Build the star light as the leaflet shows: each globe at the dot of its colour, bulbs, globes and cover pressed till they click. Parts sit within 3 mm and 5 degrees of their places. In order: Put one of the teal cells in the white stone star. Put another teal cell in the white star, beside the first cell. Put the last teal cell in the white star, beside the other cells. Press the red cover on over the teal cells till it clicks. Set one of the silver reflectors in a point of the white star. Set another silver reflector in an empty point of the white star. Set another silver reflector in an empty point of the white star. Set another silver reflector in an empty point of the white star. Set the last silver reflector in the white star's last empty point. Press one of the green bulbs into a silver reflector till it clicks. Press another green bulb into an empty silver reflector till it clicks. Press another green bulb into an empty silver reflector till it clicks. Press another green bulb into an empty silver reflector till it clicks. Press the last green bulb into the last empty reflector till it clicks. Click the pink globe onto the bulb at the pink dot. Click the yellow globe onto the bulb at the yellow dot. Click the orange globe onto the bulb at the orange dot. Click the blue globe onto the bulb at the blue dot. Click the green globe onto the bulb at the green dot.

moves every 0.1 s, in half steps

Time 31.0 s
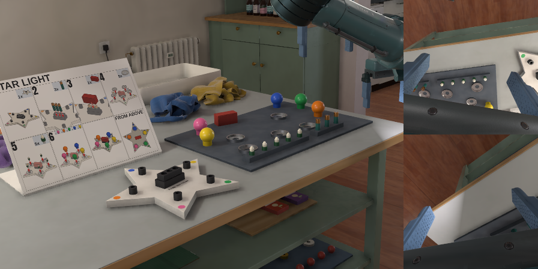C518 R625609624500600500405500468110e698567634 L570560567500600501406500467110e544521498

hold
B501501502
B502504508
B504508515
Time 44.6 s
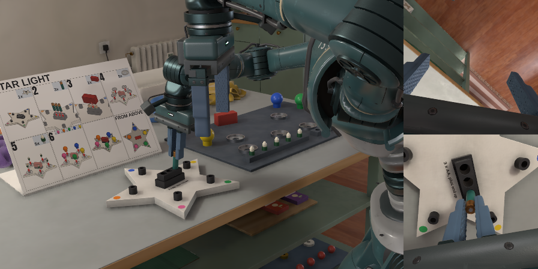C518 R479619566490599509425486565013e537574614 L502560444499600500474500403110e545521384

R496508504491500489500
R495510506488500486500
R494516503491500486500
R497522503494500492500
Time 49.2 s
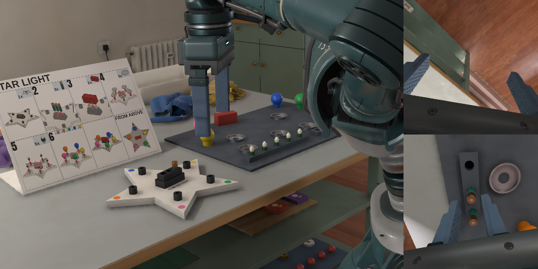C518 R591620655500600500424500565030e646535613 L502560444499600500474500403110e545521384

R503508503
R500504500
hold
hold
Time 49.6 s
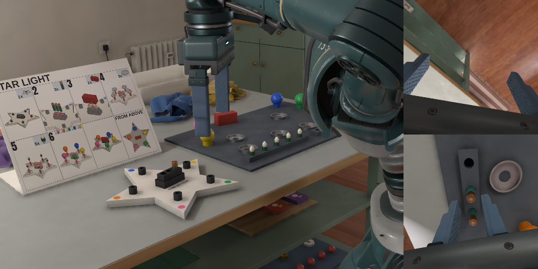C518 R592621656500600500424500565030e645535614 L502560444499600500474500403110e545521384

R500514500
R500528500
R500534500
R500528500
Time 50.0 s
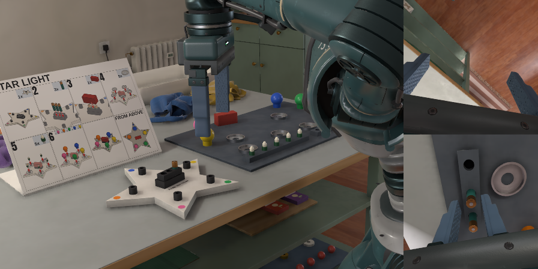C518 R592626656500600500424500565030e644536615 L502560444499600500474500403110e545521384

R500518500
R500510500
hold
hold
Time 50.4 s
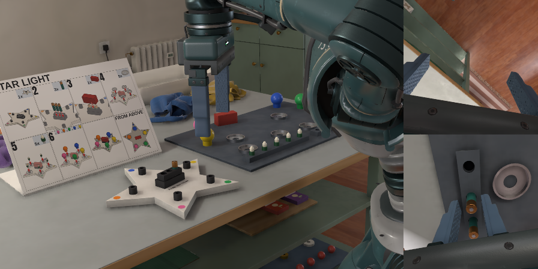C518 R592629656500600500424500565030e643536616 L502560444499600500474500403110e545521384

hold
R500500500500500500470
hold
hold
hold
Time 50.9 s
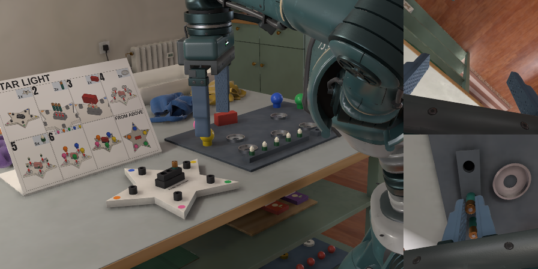C518 R592629656500600500424500565014e643536616 L502560444499600500474500403110e545521384

hold
hold
R499488499
R500466500
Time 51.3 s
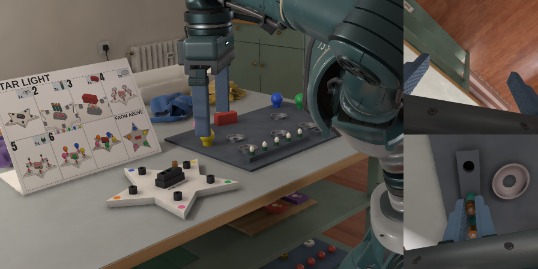C518 R592628656500600500424500565013e644536616 L502560444499600500474500403110e545521384

R496440496e519490479
R485418489501500501500
R466418475
R445438456500500503500
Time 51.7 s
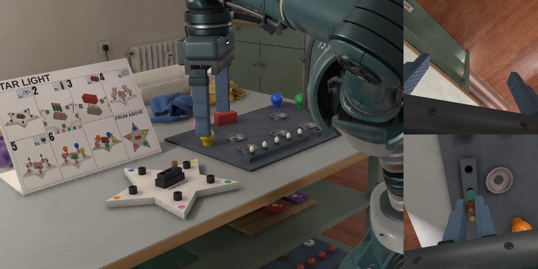C518 R587611652499600501424498565013e647533612 L502560444499600500475500403110e545521384

R426462439500500503500
R416484432501500501500
R411498428503500503500e465514539
R410502427e457524548
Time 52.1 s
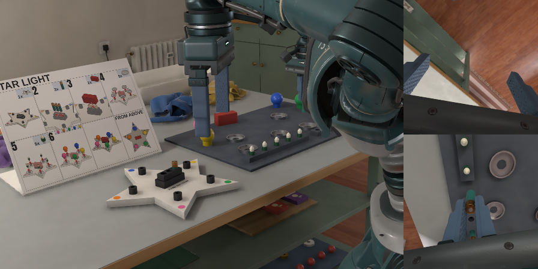C518 R569608637498600503424496565013e642533617 L502560444499600500474500403110e545521384

R411500428502500504500e449526551
R411500428e435532557
R413500427500500503500e425546559
R411500428500500503500
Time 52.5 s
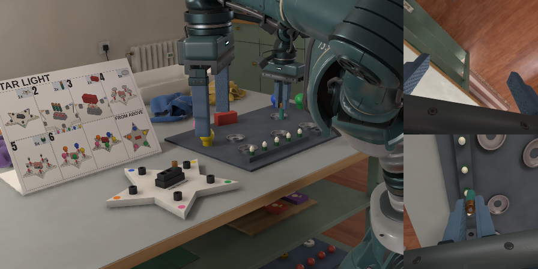C518 R550608622496600504424494565013e628540629 L502560444499600500474500403110e545521384

R411500428502500504500
R411500428
R411500428503500503500
R411500428
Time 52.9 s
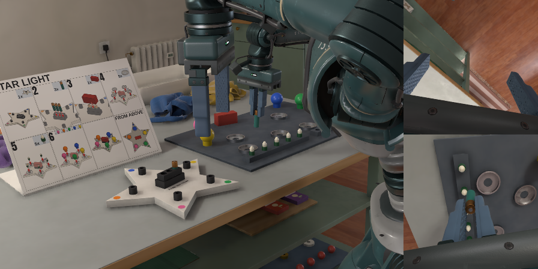C518 R531608607494600506425491565013e604556639 L502560444499600500474500403110e545521384

R411500428502500504500
R411500428e368558488
R411500425503500503500e366546476
R411500425e372536466
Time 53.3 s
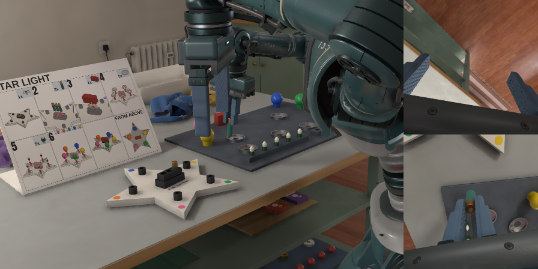C518 R512608591492599508425489565013e575569637 L502560444499600500474500403110e545521384

R411500425502500504500e382514458
R411498428e392488456
R411498428502500504500e398480451
R411500428e403490440
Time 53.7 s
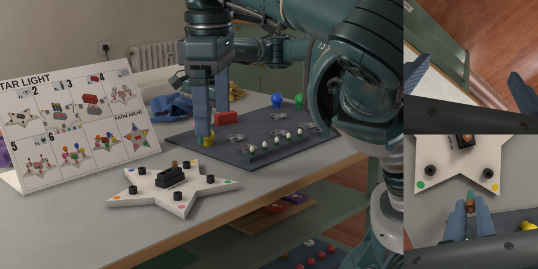C518 R496608578491599509425487565013e551569627 L502560444499600500474500403110e545521384

R414504431502498504500e415496436
R419510435e426500436
R433518445502500504500e443504443
R456526463e464514457
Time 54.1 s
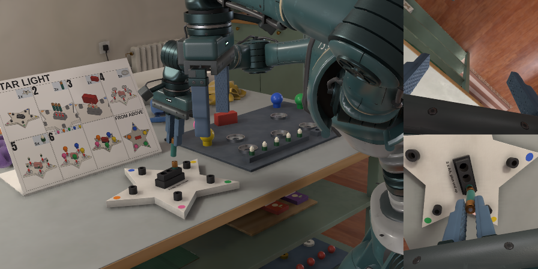C518 R478610563489599511425485565013e534569613 L502560444499600500474500403110e545521384

R476526481e485514478
R490522493
R497516500
R500512500
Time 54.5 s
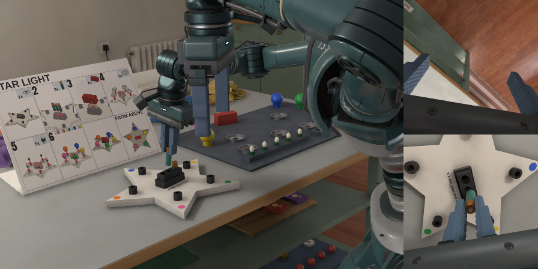C518 R476615562488599510425484565013e532571610 L502560444499600500474500403110e545521384

hold
R500502500
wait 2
R501506501
R503512500
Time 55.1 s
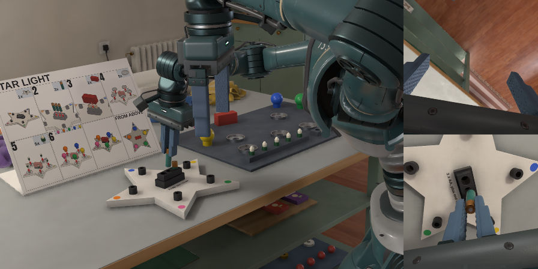C518 R476615562488599510425485565013e533572611 L502560444499600500474500403110e545521384

R501512499
R500510500
R500508500
hold
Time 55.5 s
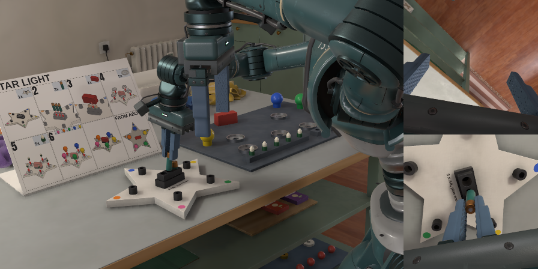C518 R476618562488599510425485565013e533573611 L502560444499600500474500403110e545521384

R501502499
R503502497
R503502497
R503502497
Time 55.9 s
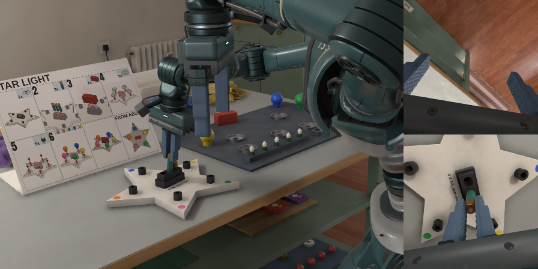C518 R476618561488599510425485565013e533573610 L502560444499600500474500403110e545521384

R500504500497500497500
R499506501494500492500
R496508504489500485500
R493510505486500482500
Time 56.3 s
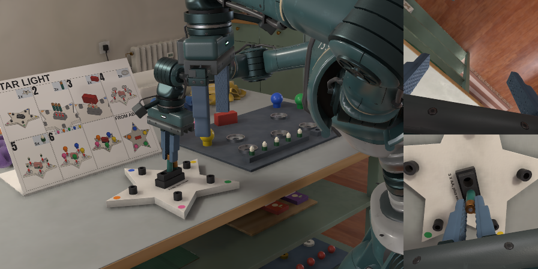C518 R476619562494600506425491565013e533574610 L502560444499600500474500403110e545521384

R494516503488500486500
R497520503493500493500
R499522501497500497500
R499522501
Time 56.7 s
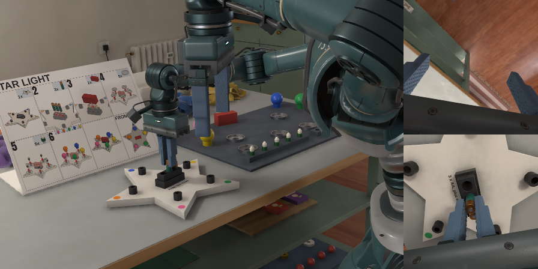C518 R475623563501600500425501566013e533575609 L502560444499600500474500403110e545521384

R500518500
R500512500
hold
hold
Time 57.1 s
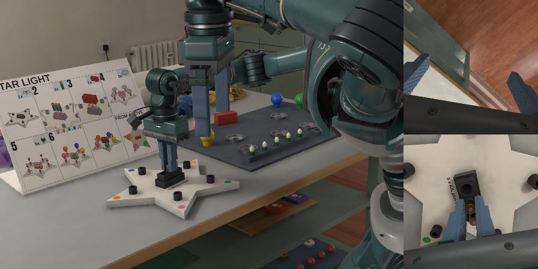C518 R475626563501600500425501566013e533577609 L502560444499600500474500403110e545521384

R500502500500500500517
hold
hold
hold
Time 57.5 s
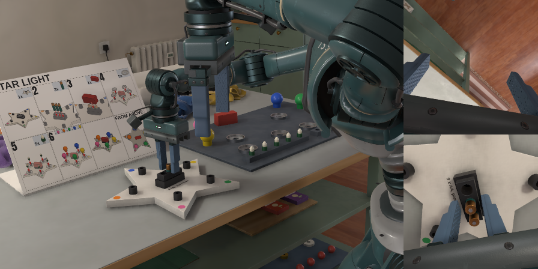C518 R475626563501600500425501566030e533577609 L502560444499600500474500403110e545521384

R500496500
R501478501
R507458507
R530454524
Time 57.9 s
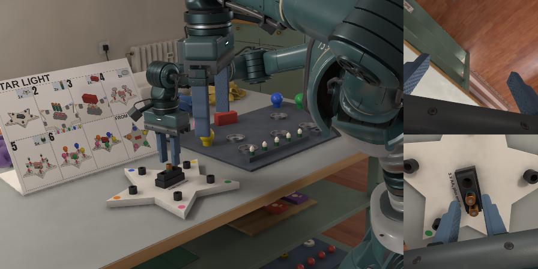C518 R476620564501600500424501566030e533575610 L502560444499600500474500403110e545521384

R555462544
R573478560
R584492568
R592500572
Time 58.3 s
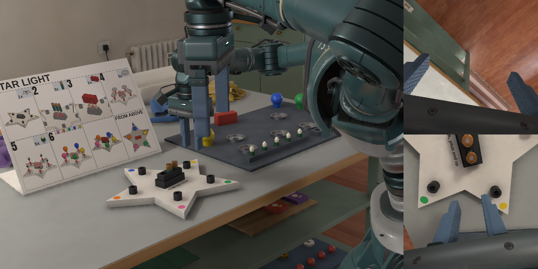C518 R490616574500600500425500566030e546573623 L502560444500600501474500403110e545521384

R592500575
R590500573
R590500573
R590502573
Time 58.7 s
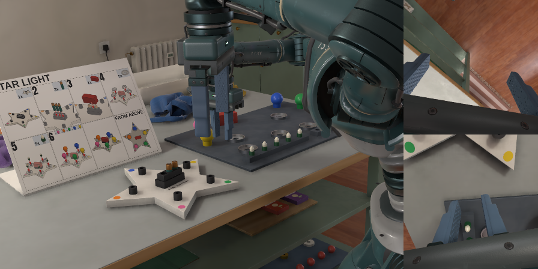C518 R509616590500600500425500566030e568570635 L502560444500600501474500403110e545521384

R592502572
R590500570
R590500573
R590500573500500500500
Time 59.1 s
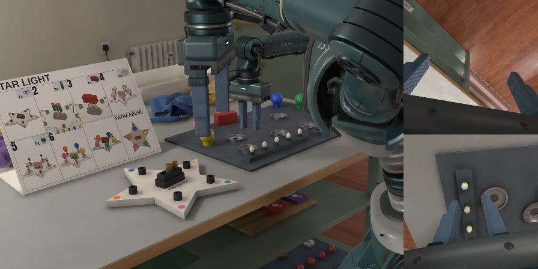C518 R531616607500600500425500566030e595561639 L502560444500600501474500403110e545521384

R589500572
R589500572
R590500573
R590500573e598444454
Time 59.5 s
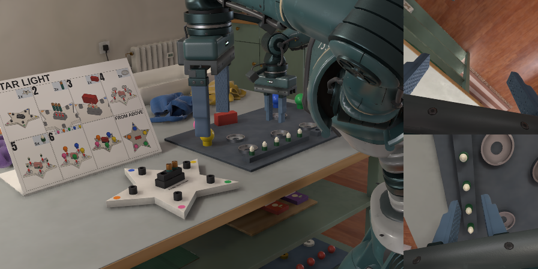C518 R547616621500600500424500565030e620547634 L502560444499600500474500403110e545521384

R590500573
R589500572
R589500572
R589500572
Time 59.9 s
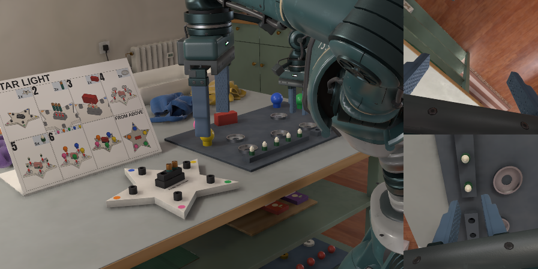C518 R569616638500600500425500566030e636537623 L502560444499600500475500403110e545521384

R590500573e546478455
R590500573e540490461
R589500572e532496467
R587504571e521496476
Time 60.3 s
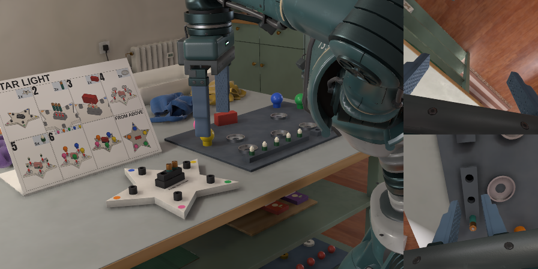C518 R586616651500600499425500566030e645534614 L502560444499600500474500403110e545521384

R580508567e519504482
R562516551e508506494
R540522533e503508500
R519520517
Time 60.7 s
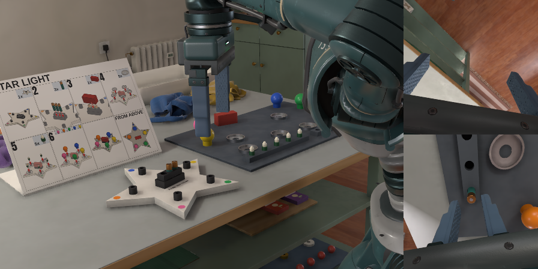C518 R600620663500600499425500566030e647535612 L502560444499600500474500403110e545521384

R507514507
hold
R500502500501500501500
hold
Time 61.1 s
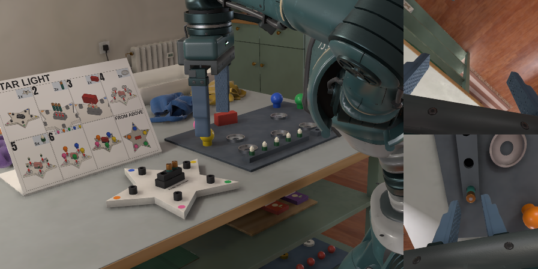C518 R600621663500600500424500566030e647536613 L502560444499600500474500403110e545521384

hold
R500514500
R499528499
R497532500
